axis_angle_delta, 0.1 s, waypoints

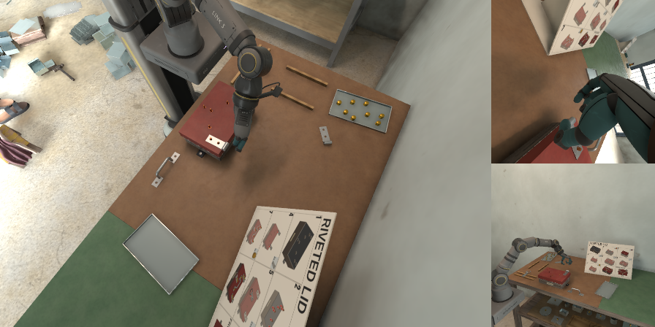R 503 -298 115, -20 -7 -98, 39 -92 -1, 21, tips 14 16 91, 14 62 92, 5 37 62. Base. Camera 677 -535 702, -19 29 -94, 85 52 -1

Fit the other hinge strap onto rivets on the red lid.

position: 4.2 3.5 1.4; rotation: -0.12 0.12 0.98 20.3; gripper: 2.0; thumb: 0.0 0.0 0.0; index: 0.0 0.0 0.0; middle: 0.0 0.0 0.0
base: 0.0 0.1 0.0
